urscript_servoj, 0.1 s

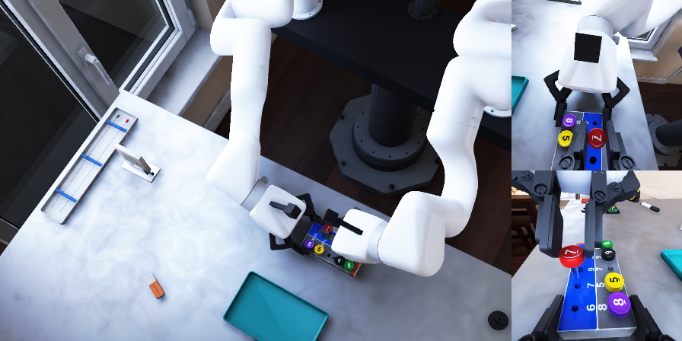R joints 19 69 10 46 66 59 -105, 708 143 26, -4 92 -39, 100 4 0, 70. L joints 17 38 -29 82 68 84 -109, 686 190 98, 3 -77 -64, -99 -13 11, 21. Camera 999 417 1307, -25 -34 -91, -58 80 -14
servoj([0.3399, 1.2069, 0.1723, 0.7973, 1.1578, 1.0324, -1.8379]) # right
rq_move(54) # right
servoj([0.3008, 0.6669, -0.5147, 1.4225, 1.1934, 1.4616, -1.9027]) # left
rq_move(195) # left

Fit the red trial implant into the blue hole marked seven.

servoj([0.3401, 1.2056, 0.1726, 0.7998, 1.1591, 1.0297, -1.8376]) # right
rq_move(81) # right
servoj([0.3002, 0.6770, -0.5073, 1.4278, 1.1975, 1.4529, -1.9162]) # left
rq_move(255) # left
